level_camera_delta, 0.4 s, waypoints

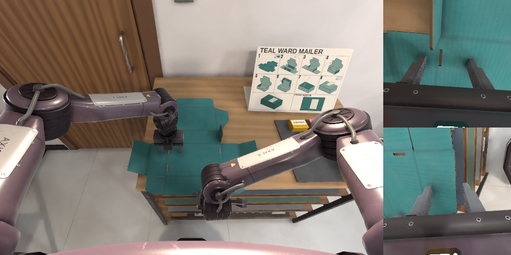R 64 680 218, 1 88 47, 0 47 -88, 50. L -88 672 388, 0 100 0, 100 0 0, 70. Base. Head 0 53. Camera 687, 0 80 60, 100 0 0

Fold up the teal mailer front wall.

R500502504500500501500 L500508498500500499501 B500500500 E499499
